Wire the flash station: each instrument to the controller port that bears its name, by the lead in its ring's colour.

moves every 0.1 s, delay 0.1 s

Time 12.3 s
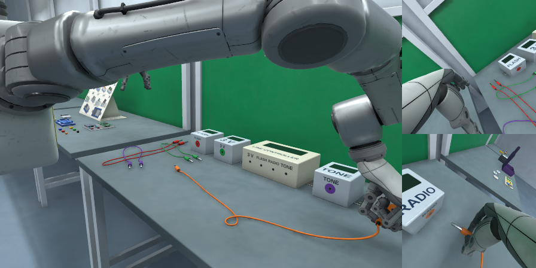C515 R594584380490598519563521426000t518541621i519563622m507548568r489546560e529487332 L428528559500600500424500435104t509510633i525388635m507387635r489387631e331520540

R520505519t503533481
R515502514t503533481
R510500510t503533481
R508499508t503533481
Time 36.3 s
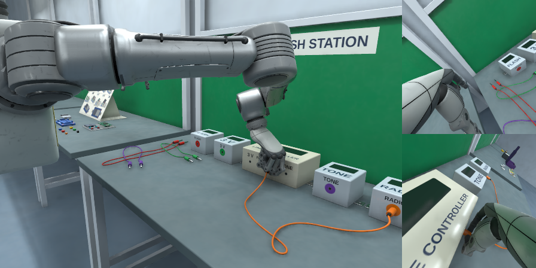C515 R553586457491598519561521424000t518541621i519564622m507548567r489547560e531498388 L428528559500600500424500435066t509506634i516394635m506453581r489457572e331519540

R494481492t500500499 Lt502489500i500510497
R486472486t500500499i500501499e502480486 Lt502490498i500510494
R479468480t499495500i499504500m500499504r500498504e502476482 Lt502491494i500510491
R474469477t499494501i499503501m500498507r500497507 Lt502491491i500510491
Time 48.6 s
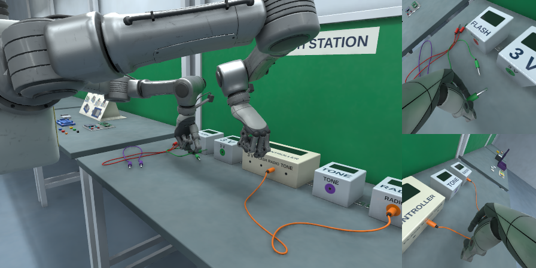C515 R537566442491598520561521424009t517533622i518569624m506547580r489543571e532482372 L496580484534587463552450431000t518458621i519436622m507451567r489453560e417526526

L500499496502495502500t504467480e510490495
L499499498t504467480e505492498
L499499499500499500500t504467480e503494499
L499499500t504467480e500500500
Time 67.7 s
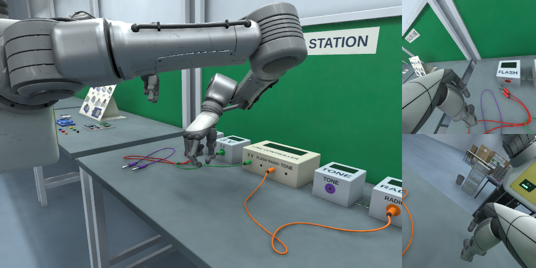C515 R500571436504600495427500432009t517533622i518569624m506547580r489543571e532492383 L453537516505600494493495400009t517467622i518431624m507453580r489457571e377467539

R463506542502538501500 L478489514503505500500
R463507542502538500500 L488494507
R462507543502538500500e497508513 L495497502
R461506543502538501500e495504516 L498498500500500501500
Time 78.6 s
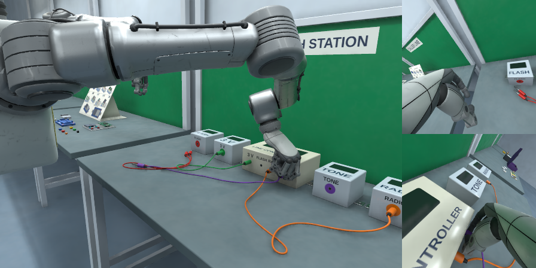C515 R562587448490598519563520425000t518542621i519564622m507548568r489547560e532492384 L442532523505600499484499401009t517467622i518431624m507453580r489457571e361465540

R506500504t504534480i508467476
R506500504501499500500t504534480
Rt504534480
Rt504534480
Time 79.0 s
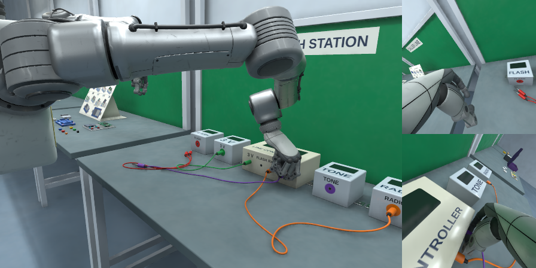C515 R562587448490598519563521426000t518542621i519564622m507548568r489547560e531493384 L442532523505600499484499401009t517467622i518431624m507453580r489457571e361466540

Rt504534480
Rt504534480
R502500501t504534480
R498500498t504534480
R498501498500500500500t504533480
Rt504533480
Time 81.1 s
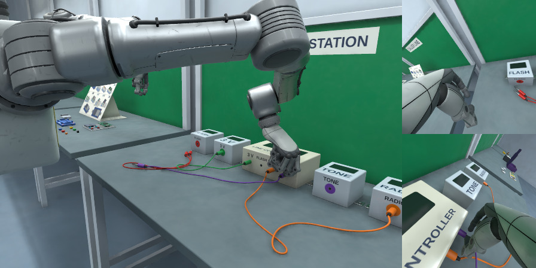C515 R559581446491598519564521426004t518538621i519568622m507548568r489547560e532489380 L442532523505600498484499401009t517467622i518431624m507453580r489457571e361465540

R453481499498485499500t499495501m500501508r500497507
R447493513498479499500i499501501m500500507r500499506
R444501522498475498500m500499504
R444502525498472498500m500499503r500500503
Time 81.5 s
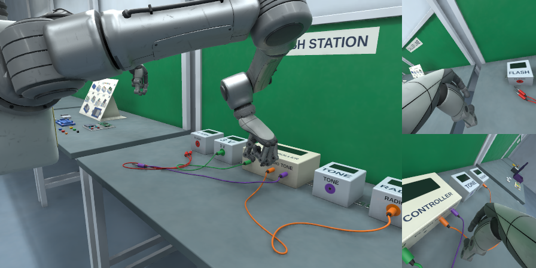C515 R540574447488598515580518443009t517533622i518569624m507548578r489544569e531479378 L442532523505600499484499401009t517467622i518431624m507453580r489457571e361465540

R444502525498470498500m500500502
R445502524498469497500
R445503523499468497500
R445503524500467497500e488496533
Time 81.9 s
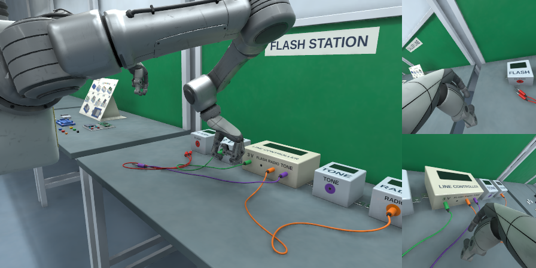C515 R517576457488599507598513483009t517533622i518570624m507547580r489543571e527477390 L442532523505600498484499401009t517467622i518431624m507453580r489457571e361465540

R445503524501467497500e486496534
R445502524501467497500
R445502524501467497500
R446503524502468497500
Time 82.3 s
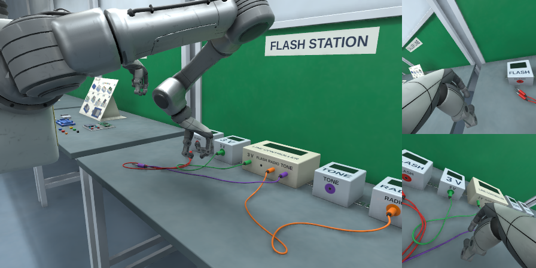C515 R494577468491600502595508531009t517533622i518570624m507547580r489543571e521475404 L442532523505600498484499401009t517467622i518431624m507453580r489457571e361465540

R446503524502469498500
R446502524502470498500
R446502524503472499500
R447503523503475499500
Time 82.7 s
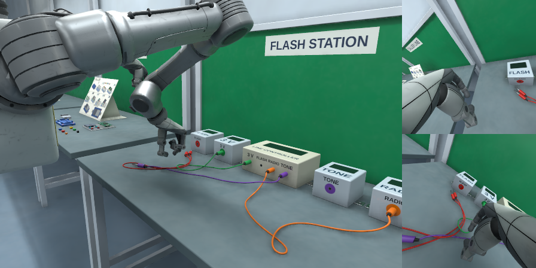C515 R471579478495600500572503569009t517533622i518570624m507547580r489543571e513476418 L442532523505600498484499401009t517467622i518431624m507453580r489457571e361465540

R455502519502480499500
R465501515502485500500e483502519
R477500510502490501500
R486500506501494500500
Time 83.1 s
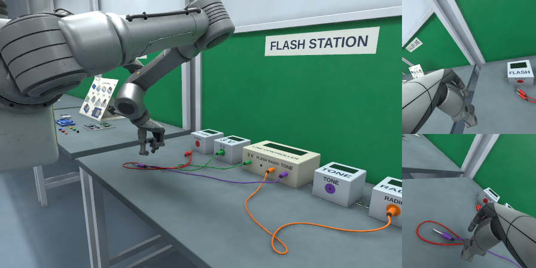C515 R453580486496600502551501586009t517533622i518570624m507547580r489543571e504478428 L442532523505600498484499401009t517467622i518431624m507453580r489457571e361465540

R493500502501498500500
R497499501
hold
hold
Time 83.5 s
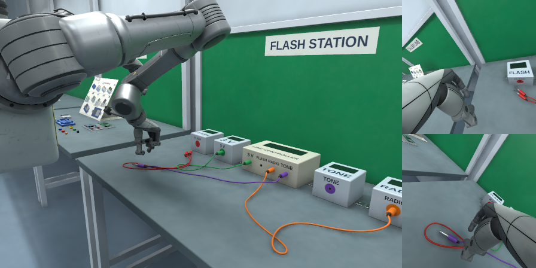C515 R450580487496600502548500588009t517533622i518570624m507547580r489543571e502478431 L442532523505600498484499401009t517467622i518431624m507453580r489457571e361465540

hold
hold
hold
R500499497
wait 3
R492505503500499500500
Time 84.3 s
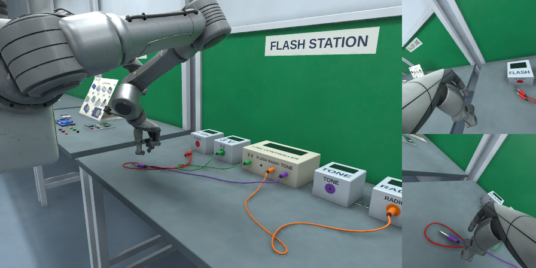C515 R450580487496600502548500588009t517533622i518570624m507547580r489543571e502478431 L442532523505600498484499401009t517467622i518431624m507453580r489457571e361465540

R483510507500498500500
R476515510500497500500
R474518511500497500500
R480520508
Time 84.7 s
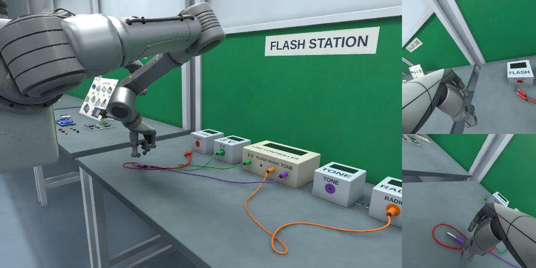C515 R445584490495600502546500589009t517533622i518570624m507547580r489543571e498482435 L442532523505600498484499401009t517467622i518431624m507453580r489457571e361465540

R489520504501499500500
R496517501
R499513499
R500507498
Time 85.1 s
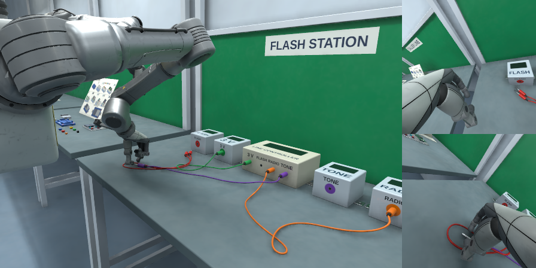C515 R439592493496600502544500590009t517533622i518570624m507547580r489543571e493490440 L442532523505600498484499401009t517467622i518431624m507453580r489457571e361465540

hold
R504500497
R509500494
R514500492
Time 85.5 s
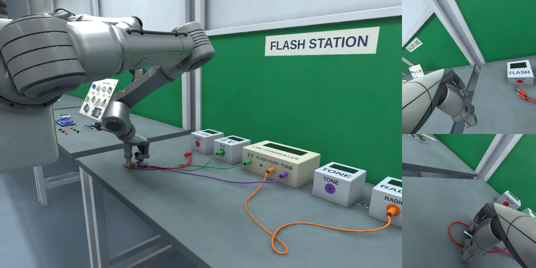C515 R439594492496600502544500590009t517533622i518569624m507547580r489543571e493491440 L442532523505600498484499401009t517467622i518431624m507453580r489457571e361465540

R516500490
R516500491
R512501493
R507502495t500499501
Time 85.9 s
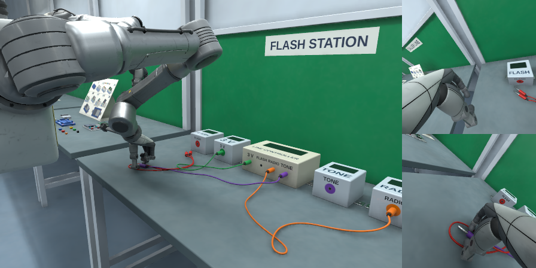C515 R445594489495600503544500590009t517533622i518569624m507547580r489543571e498490437 L442532523505600498484499401009t517467622i518431624m507453580r489457571e361465540

hold
R501502498
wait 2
Rt500503500i500497501
Rt501505500i501496501
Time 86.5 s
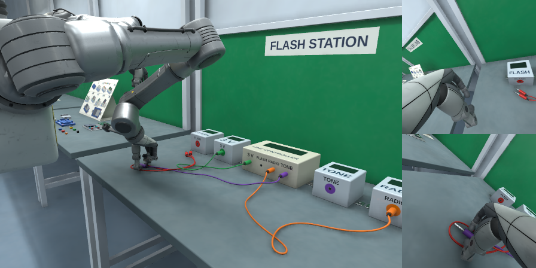C515 R447595489495600502544500590009t517533622i518569623m507547580r489543571e500490435 L442532523505600498484499401009t517467622i518431624m507453580r489457571e361465540

hold
Rt501505500i500495500
Rt501505500
Rt500501500i499500500
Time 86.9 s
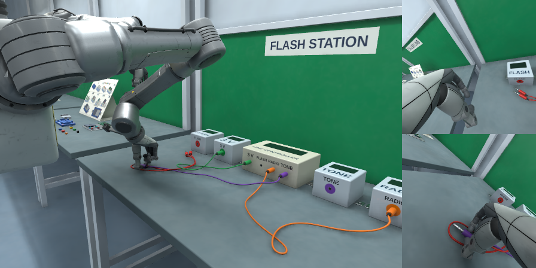C515 R447594489495600503544500590003t517536623i519565623m507547580r489543571e500490435 L442532523505600498484499401009t517467622i518431624m507453580r489457571e361465540

Rt502516494i503486493m500500499r500500499
Rt504530485i506473483m500500496r500500497
Rt505539477i508466474
Rt505537478m500500497r500500497
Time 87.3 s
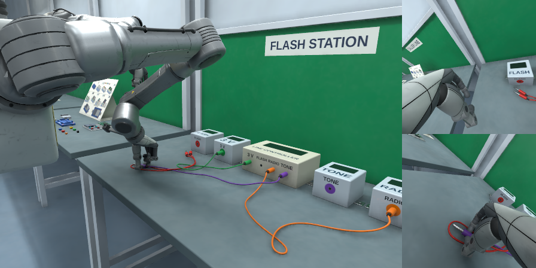C515 R447595488495600502544500590000t518539622i519563622m507547578r489544570e500490435 L442532523505600498484499401009t517467622i518431624m507453580r489457571e361465540

R499498499t505537478m500500497r500500497
R499493499t505536479m500500497r500500497
R500483499500501500500t505535479i508467475m500500497r500500497
R502471498500502500500t505535479m500500497r500501497
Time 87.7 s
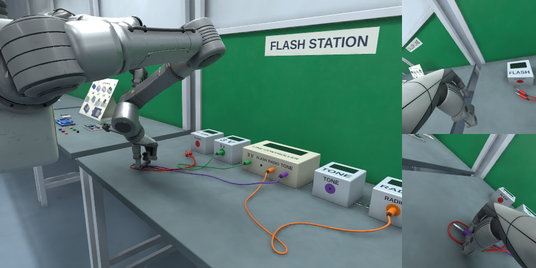C515 R447594488495600502544500590000t518541621i519564622m507547574r489544566e500489435 L442532523505600498484499401009t517467622i518431624m507453580r489457571e361465540

R511466491499506501500t505535479m500500497r500501497
R525469480497512502500t505535479m500500497r500501497
R539478470496517503500t505535479m500501497
R548489464496520503500t504534479r500501498e528486464
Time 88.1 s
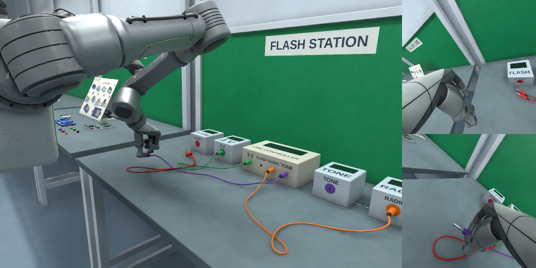C515 R452582485494600501552502585000t518542621i519564622m507547570r489545562e504479430 L442532523505600498484499401009t517467622i518431624m507453580r489457571e361465540

R551497461495522504500t504534479
R552500460495524504500t504534479m500501499r500502499
R552500460495526504500t504534479
R553501459496527505500t504534479
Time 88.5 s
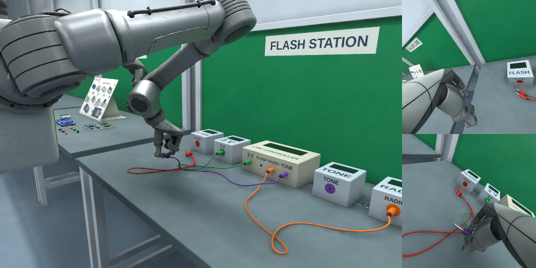C515 R473579470488599498575510565000t518542621i519564622m507548568r489546560e516475413 L442532523505600498484499401009t517467622i518431624m507453580r489457571e361465540

R553501459496528506500t504534479
R553501459497529506500t504534479e520500448
R553500459497529507500t504534479e516500447
R553500460498529507500t504534479e514501445
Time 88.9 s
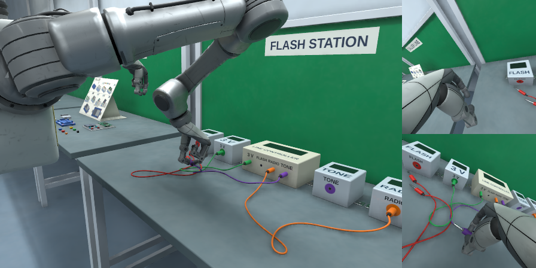C515 R494579453479598500593520530000t518542621i519564622m507549567r489547560e526475392 L442532523505600498484499401009t517467622i518431624m507453580r489457571e361465540

R553500460499529507500t504534479
R552500459500529506500t504534479
R552500459500528506500t504534479
R551500460501527506500t504534479
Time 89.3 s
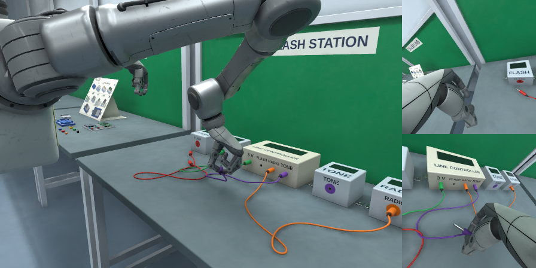C515 R516579438470595509595530489000t518542621i519564622m507549567r489547560e531476367 L442532523505600498484499401009t517467622i518431624m507453580r489457571e361465540

R551500460502527506500t504534479e498505455
R551500460503526505500t504534479e496505460
R552500460503524505500t504534479e495505464
R551500461503522504500t504534479
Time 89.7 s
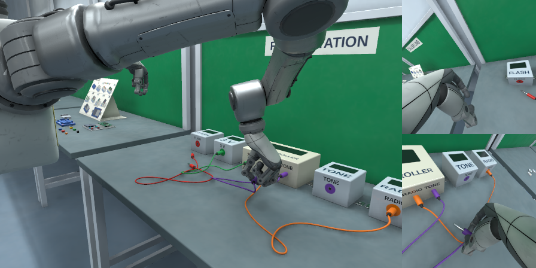C515 R538579422468592524580539455000t518542621i519564622m507549567r489547560e531478347 L442532523505600498484499401009t517467622i518431624m507453580r489457571e361465540

R546500464503519503500t504534479
R538499470502515502500t504534479
R527499479501511501500t504534479
R517499487501507500500t504534479
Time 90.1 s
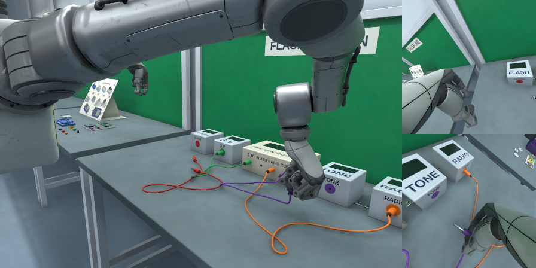C515 R558580407471589536562546436000t518542621i519564622m507549567r489547560e528480335 L442532523505600499484499401009t517467622i518431624m507453580r489457571e361465540

R509499493t504534479
R503499497t504534479
R500499499500501500500t504534479
Rt504534479
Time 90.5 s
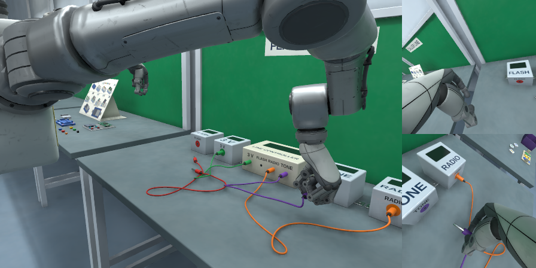C515 R564580404473588539558547433000t518542621i519564622m507549567r489547560e528481333 L442532523505600499484499401009t517467622i518431624m507453580r489457571e361465540

Rt504534479
Rt504534479
Rt504534479
Rt504534479
Rt504534479
R498498501t504534479
Rt504534479
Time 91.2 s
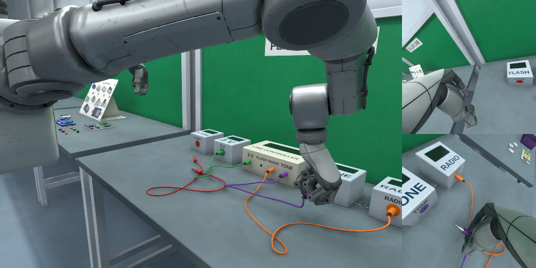C515 R564580404474588539557547433000t518542621i519564622m507549567r489547560e528481333 L442532523505600499484499401009t517467622i518431624m507453580r489457571e361465540

Rt504534479
Rt504534479
Rt504534479
R500500501t504534479
R507505508500499500500t504534479
R515511515500498500500t504534479
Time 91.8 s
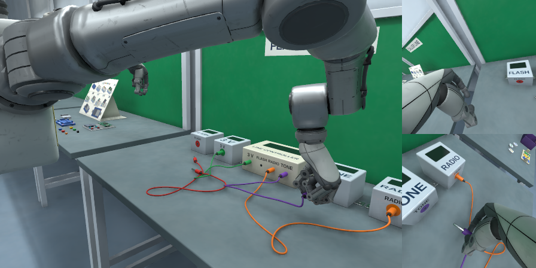C515 R564580404474588539557547433000t518542621i519564622m507549567r489547560e528481333 L442532523505600499484499401009t517467622i518431624m507453580r489457571e361465540

R523513522500498500500t504534479
R526512525500498500500t504534479e510514535
R524508522t504534479e508513532
R519503518t504534479
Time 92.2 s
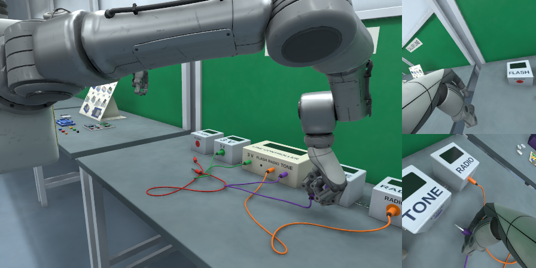C515 R572585412471588538559548434000t518542621i519564622m507549567r489547560e532487344 L443532523505600499484499401009t517467622i518431624m507453580r489457571e361465540

R513500512t504534479
R510499509t504534479
R509499507t504534479
R508500507t504534479
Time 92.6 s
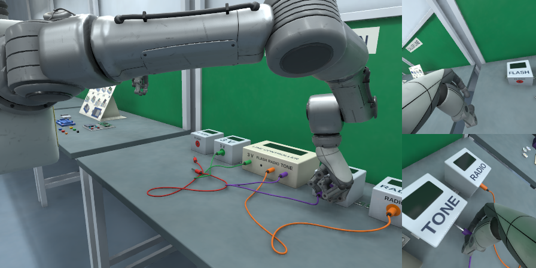C515 R579586418471588538559547434000t518542621i519564622m507549567r489547560e533490352 L442532523505600499484499401009t517467622i518431624m507453580r489457571e361465540

R508500507500500499500t504534479
R508499508t504534479
R510499509t504534479
R510499509t504534479
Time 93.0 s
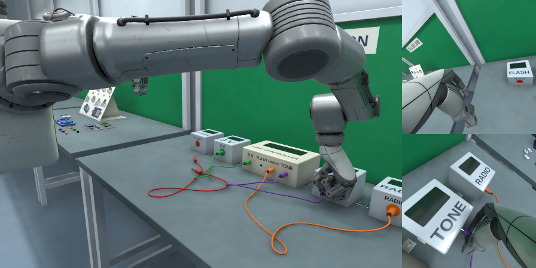C515 R583586421472588538559547434000t518542621i519564622m507549567r489547560e534492355 L442532523505600499484499401009t517467622i518431624m507453580r489457571e361465540

R510500510t504534479
R508500508t504534479
R506500505t504534479
R506500505t504534479
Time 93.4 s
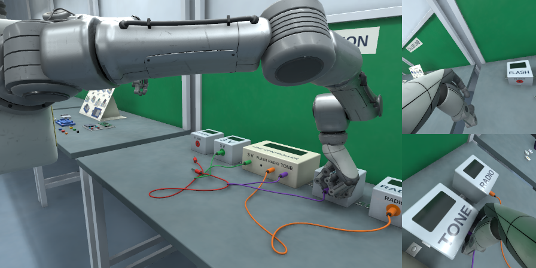C515 R585586423472588538559547434000t518542621i519564622m507549567r489547560e534494359 L442532523505600499484499401009t517467622i518431624m507453580r489457571e361465540

Rt504534479
Rt504534479
R505500505t504534479
Rt504534479
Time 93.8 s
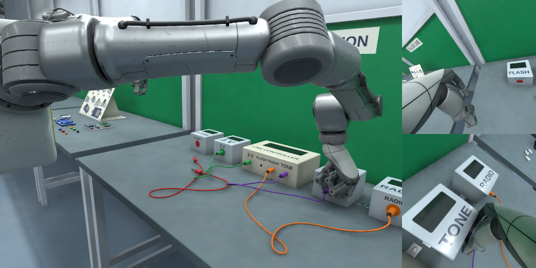C515 R585586423472588538559547434000t518542621i519564622m507549567r489547560e534495359 L442532523505600499484499401009t517467622i518431624m507453580r489457571e361465540

Rt504534479
R501500502t504534479
R497500499t504534479
R497500499t504534479
R498500499500499500500t504534480
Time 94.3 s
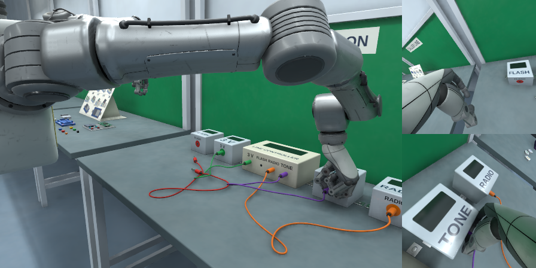C515 R585586423473588538559547434000t518542621i519565622m507549567r489547560e534494358 L442532523505600498484499401009t517467622i518431624m507453580r489457571e361465540

Rt504534480
R498500500t504534480
Rt503526486i506472483
Rt501509496i502489496
R499500500t500499500i500499500
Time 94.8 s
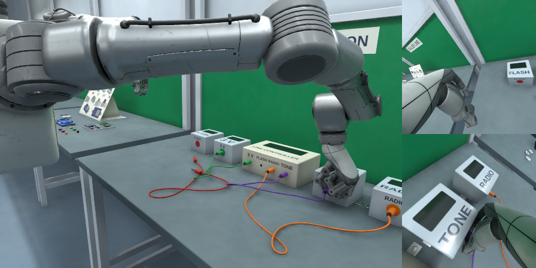C515 R585586423472588538560547435000t518542621i519565622m507549567r489547560e534493358 L442532523505600499484499401009t517467622i518431624m507453580r489457571e361465540

Ri500501500
hold
Rt500501500i500501500
Rt500498500i500502500
Ri500503500
Rt500498499
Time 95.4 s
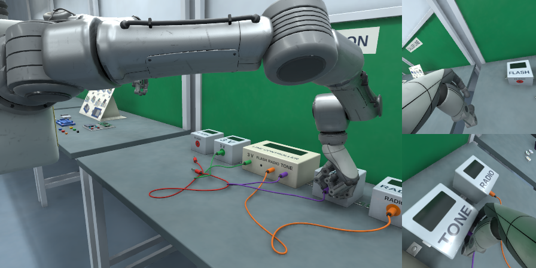C515 R585586423472588538560547435003t518539621i518567623m507549567r489547560e534493358 L442532523505600499484499401009t517467622i518431624m507453580r489457571e361465540

Rt500499500i500500499
R498497499i500498500
R497486494t500497501m500499504r500498504
R493475488500499500500t499496501i499500501m500499506r500499505
